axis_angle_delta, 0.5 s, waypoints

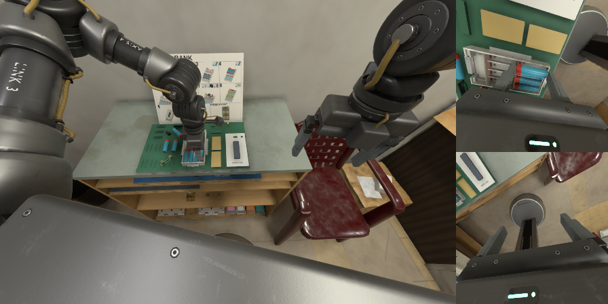R 337 -146 1171, 0 0 -100, 0 -100 0, 110. L 446 197 944, 0 0 -100, -97 -25 0, 64. Base. Camera 121 15 1430, 57 12 -81, 21 -98 0

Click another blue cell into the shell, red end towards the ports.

right position: 0.0 0.0 0.0
left position: 0.1 -0.1 -1.0; gripper: 5.5
base: 0.0 0.0 0.0
